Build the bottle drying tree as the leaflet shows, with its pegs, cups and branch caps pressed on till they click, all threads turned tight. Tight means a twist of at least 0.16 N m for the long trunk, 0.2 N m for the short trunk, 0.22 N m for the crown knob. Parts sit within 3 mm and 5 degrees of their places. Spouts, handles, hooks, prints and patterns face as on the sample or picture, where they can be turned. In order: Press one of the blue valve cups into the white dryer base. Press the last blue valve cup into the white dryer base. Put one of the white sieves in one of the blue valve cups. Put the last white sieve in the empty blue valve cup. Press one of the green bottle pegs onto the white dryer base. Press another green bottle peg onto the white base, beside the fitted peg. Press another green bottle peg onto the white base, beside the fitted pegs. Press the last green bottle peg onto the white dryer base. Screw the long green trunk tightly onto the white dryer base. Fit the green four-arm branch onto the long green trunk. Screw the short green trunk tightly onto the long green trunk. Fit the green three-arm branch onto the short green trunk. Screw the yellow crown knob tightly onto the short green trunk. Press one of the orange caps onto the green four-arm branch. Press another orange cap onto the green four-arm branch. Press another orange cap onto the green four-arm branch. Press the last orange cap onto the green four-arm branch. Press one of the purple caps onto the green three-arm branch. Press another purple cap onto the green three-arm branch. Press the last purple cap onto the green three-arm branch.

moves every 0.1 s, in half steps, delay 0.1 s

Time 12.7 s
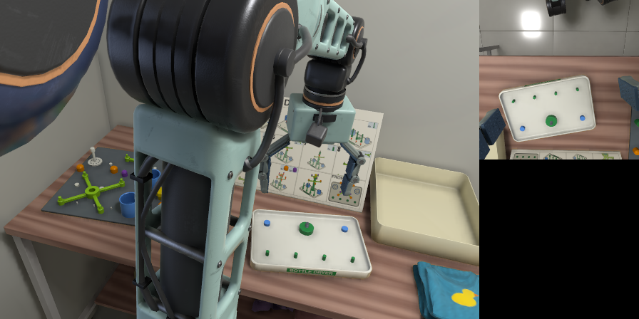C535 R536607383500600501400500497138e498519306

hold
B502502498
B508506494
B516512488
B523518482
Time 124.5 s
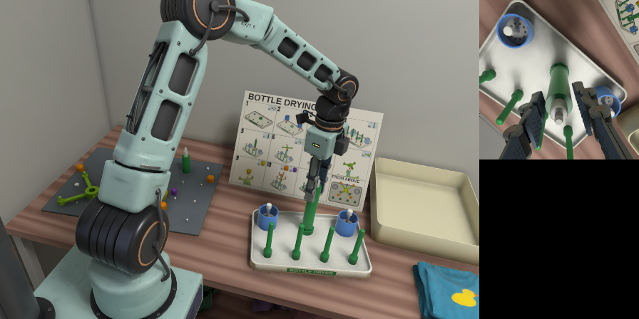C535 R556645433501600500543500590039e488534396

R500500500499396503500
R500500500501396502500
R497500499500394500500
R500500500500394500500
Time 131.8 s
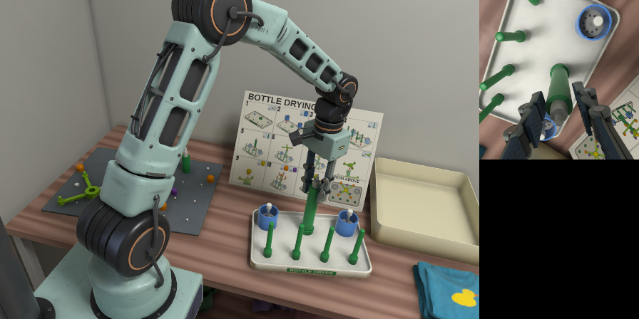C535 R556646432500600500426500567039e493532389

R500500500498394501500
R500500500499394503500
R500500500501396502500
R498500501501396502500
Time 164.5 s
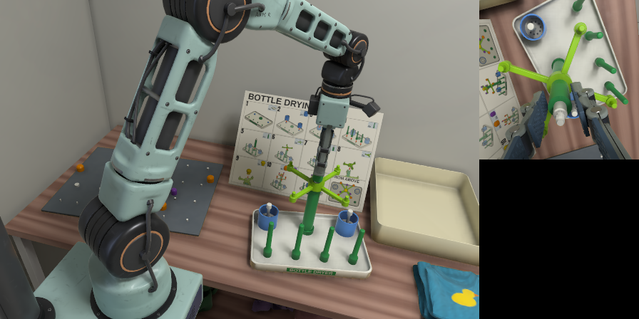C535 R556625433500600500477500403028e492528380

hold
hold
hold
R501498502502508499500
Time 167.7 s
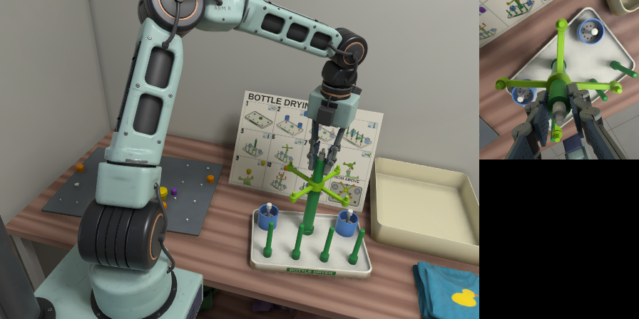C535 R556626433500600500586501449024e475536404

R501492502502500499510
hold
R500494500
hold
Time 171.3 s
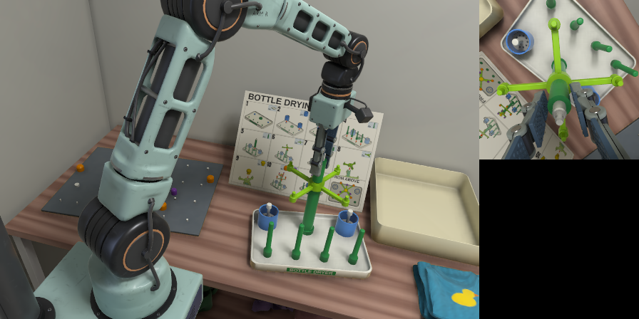C535 R556625433500600500440501420026e490528381

hold
hold
hold
R501500502500508500500
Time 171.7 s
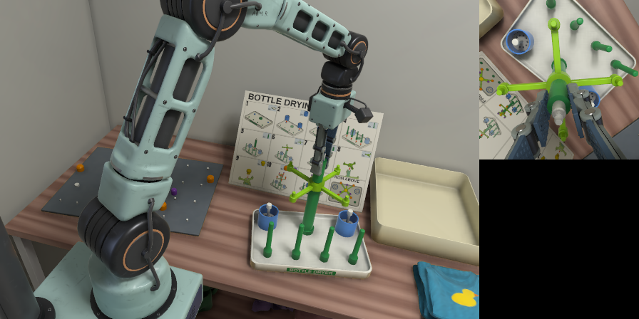C535 R556625433500600501440501420024e490528381

R501500502500546500500
R500500500500588500500
R500500500500606500500
R500500500500610500500
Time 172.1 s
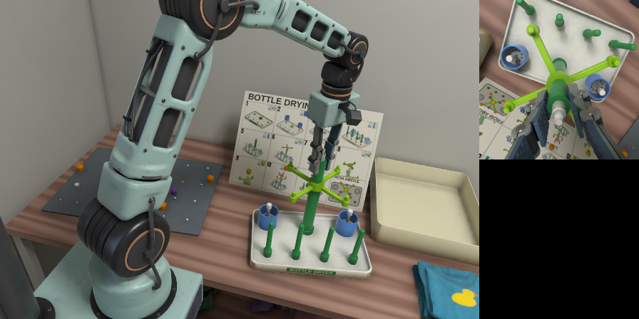C535 R556625433500600500407500464024e489528383

R500500500500610500500
R500500500500610500500
R500500500502610499500
R500500500502610499500
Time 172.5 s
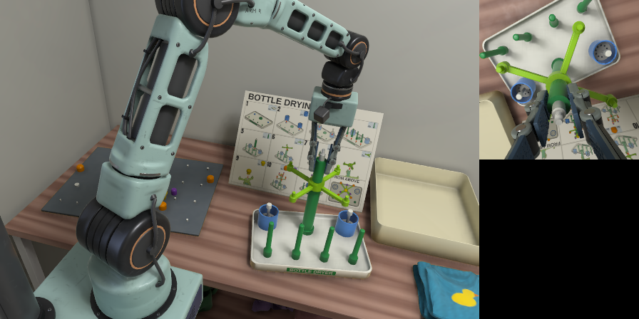C535 R556626433500600501411500545024e487528386

R500498500500610500500
R500498500500610500500
R500498500499610498500
R500498500499610498500
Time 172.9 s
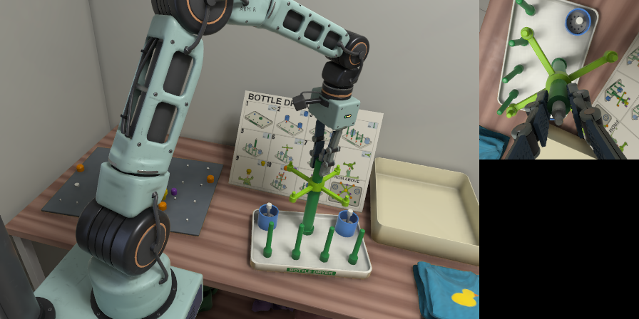C535 R556626433500600501473499596024e485529389

R500498500501610497500
R500498500501610497500e481506523
R500498500500610500500
R499496503500610500500
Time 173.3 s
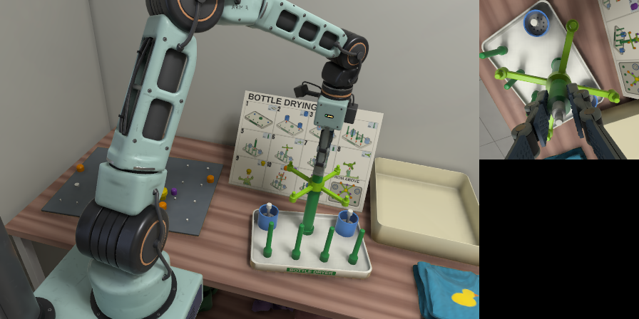C535 R556626433500600501553500585024e482531394

R499496503501610497500
R499496503501612497500
R501496502502610499500
R501496502501608497500
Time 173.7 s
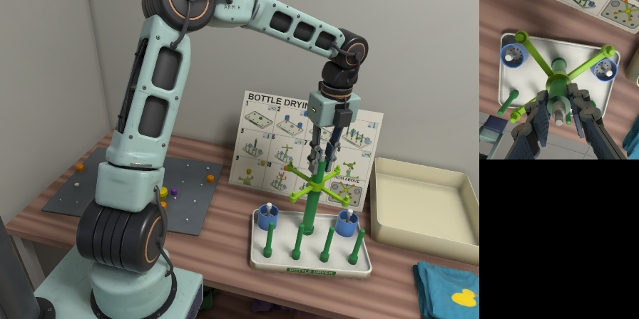C535 R556626432499600500599501517024e479533399

R501496502501608497500
R501494502501602497500
R501494502501564497500
R501494502501522497500
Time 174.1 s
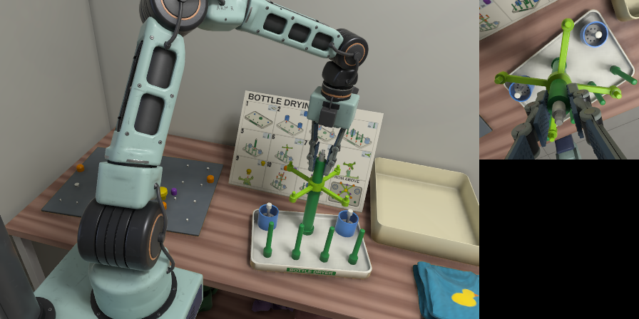C535 R556627433499600500587501451024e476535403

hold
hold
R501494502501500497510
hold
hold
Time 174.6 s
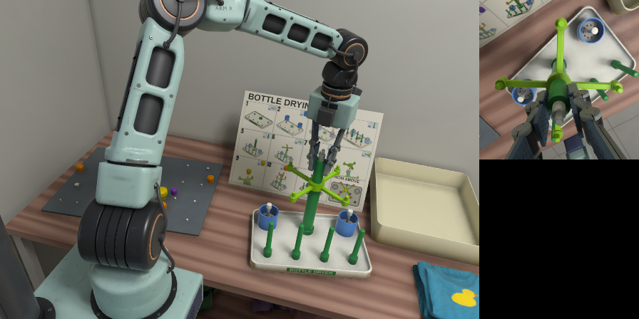C535 R556626433500600501586501449028e475535403

hold
R502502499500490500500
R500502500500474500500
R500500500500450500500
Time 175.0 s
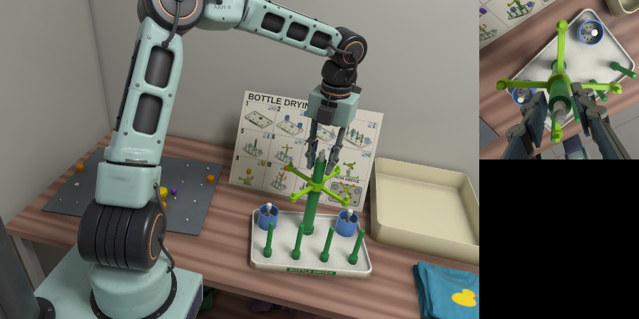C535 R556626433500600501589500454035e476535403

R499500498498420501500
R501500497498402501500
R500502500500396500500
R500500500500396500500
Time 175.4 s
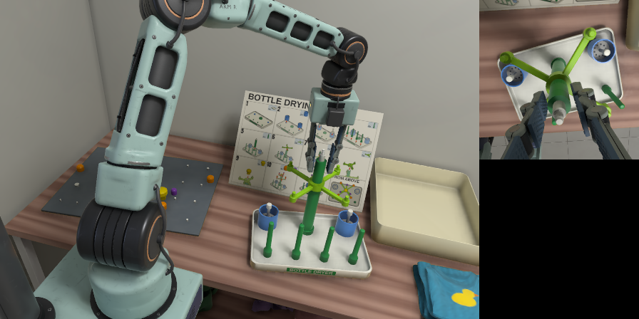C535 R556626433500600501599500515035e479532397

R500500500498396501500
R500500500498396501500
R500500500500394500500
R500500500500394500500
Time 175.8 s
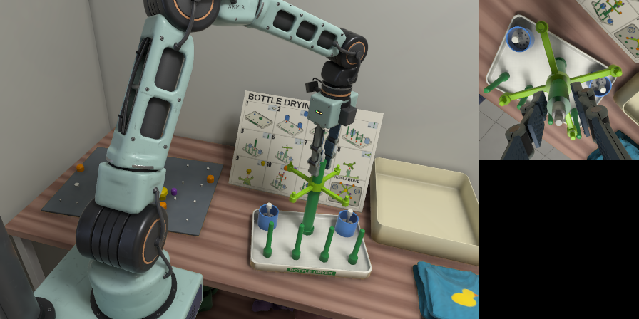C535 R556626433500600500559500581035e482530392

R500502500500394500500
R500502500499396503500
R500500500499396503500e508498490
R500500500500394500500
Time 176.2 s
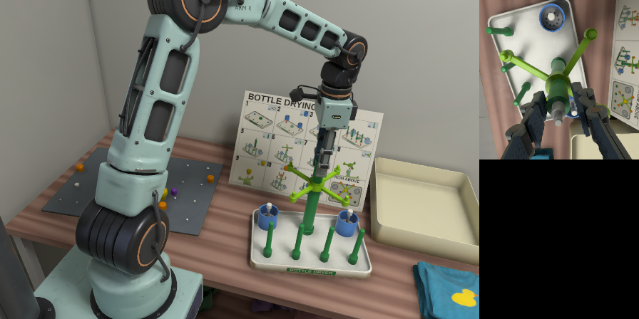C535 R556626433500600501483499598035e485529389

R498500501500394500500
R500500500500394500500
R500500500500396500500
R500500500498396501500
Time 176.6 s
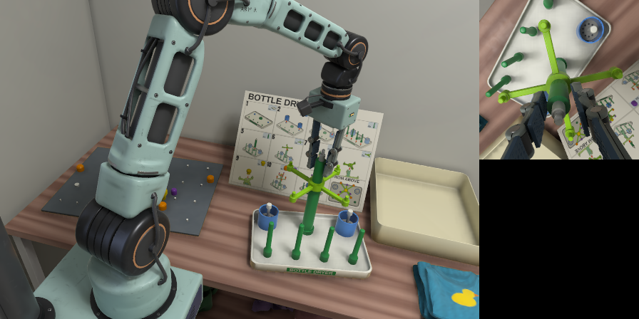C535 R556626433500600501416500555035e487528386

R500500500498396501500
R500502500500396500500
R500500500500396500500
R500500500500394500500
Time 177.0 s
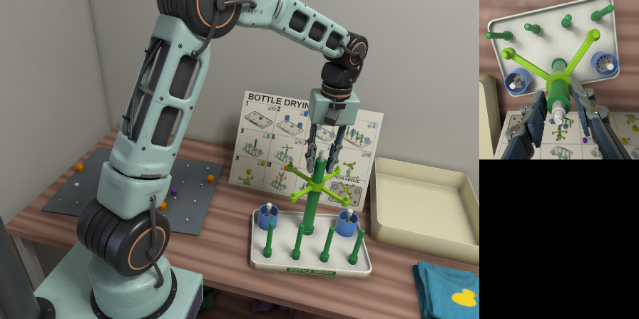C535 R556626433500600501402500479035e489528383

R500500500501396502500
R500500500500420500500
R500500500500462500500
hold
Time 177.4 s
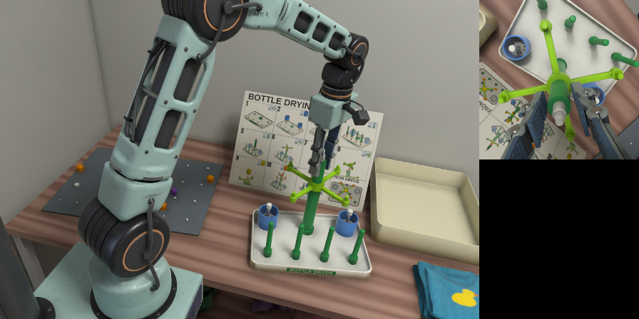C535 R556626433500600501436501423035e491528381

R500500500
hold
R500500500500500500466
hold
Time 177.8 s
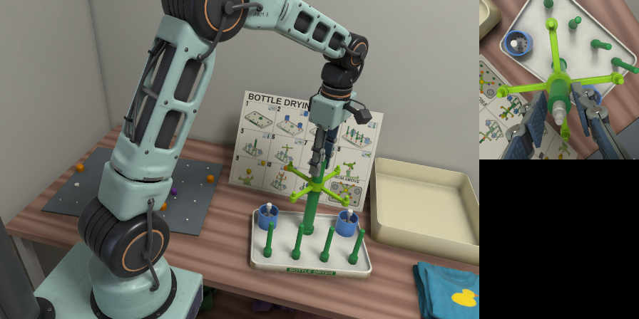C535 R556626433500600501437501422032e491528381

hold
hold
hold
hold
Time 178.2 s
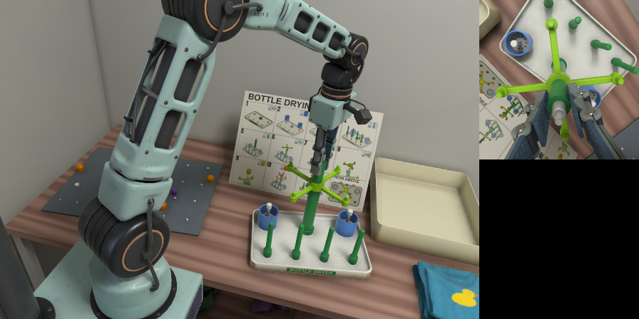C535 R556626433500600501437501422025e491528381

R500500500500524500500
R500500500500566500500
R500500500500594500500
R500500500500602500500
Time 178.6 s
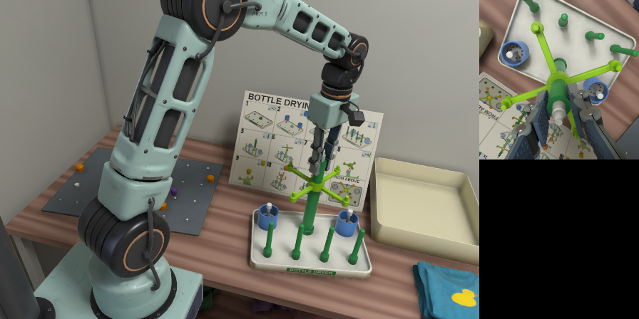C535 R556626433500600501410500456024e490528382

R500500500500602500500
R500500500500602500500
R500500500500602500500
R500500500500602500500
